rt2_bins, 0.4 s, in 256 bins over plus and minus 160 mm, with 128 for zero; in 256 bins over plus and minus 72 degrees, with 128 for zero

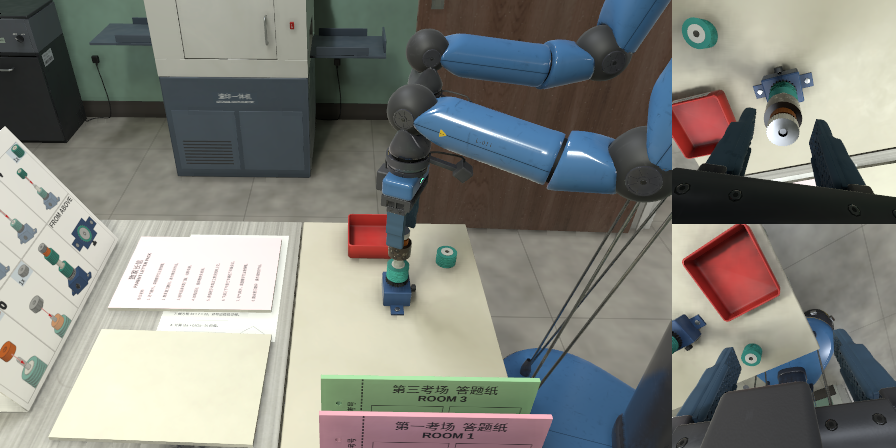R 483 -56 171, 0 0 -100, 0 -100 0, 94. L 466 154 156, 0 0 -100, 13 99 0, 54. Base. Camera 343 928 746, 24 -77 -60, -95 -30 0

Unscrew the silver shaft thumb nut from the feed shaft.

0 128 128 128 128 128 128 0 128 128 127 128 128 128 217 128 128 128
